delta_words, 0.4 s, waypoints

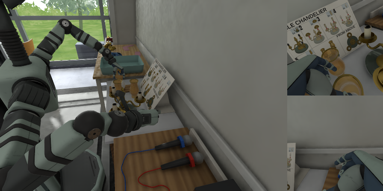R 24 360 423, 0 57 82, 100 -1 0, 47, tips 12 -1 104, 12 79 105, 5 37 62, -9 34 55. L -182 467 952, -4 89 -45, -98 -13 -16, 38, tips 12 -4 105, 12 -73 106, 5 -36 60, -8 -34 54. Base. Camera 648, 1 55 83, 100 -1 0

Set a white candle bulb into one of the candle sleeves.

R right 0 tipaway 0 close 1t500499500i500500500m500500500 L right 20 down 40 away 91 tipaway 22 ccw 3 tipleft 12 open 3t500501500i500497500m500500502r500500501 B500500500
